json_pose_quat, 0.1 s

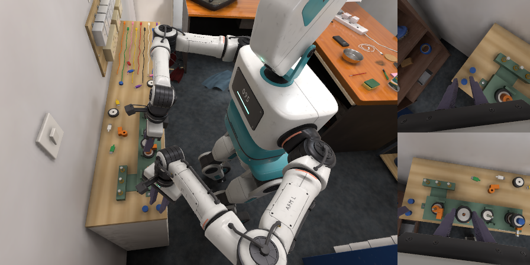R 473 -37 925, 25 -4 -97, -14 -99 1, 49. L 470 189 869, 21 16 -97, 60 -80 0, 34. Base. Camera 460 404 1617, -23 -53 -82, -96 26 10
{"right": {"position": [0.473, -0.037, 0.925], "rotation": [0.013, 0.989, -0.067, 0.129], "gripper": 0.049}, "left": {"position": [0.470, 0.189, 0.869], "rotation": [0.041, -0.940, -0.316, -0.124], "gripper": 0.034}, "base": [0.000, 0.000, 0.000]}

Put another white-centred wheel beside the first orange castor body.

{"right": {"position": [0.473, -0.037, 0.914], "rotation": [0.010, 0.989, -0.067, 0.130], "gripper": 0.039}}
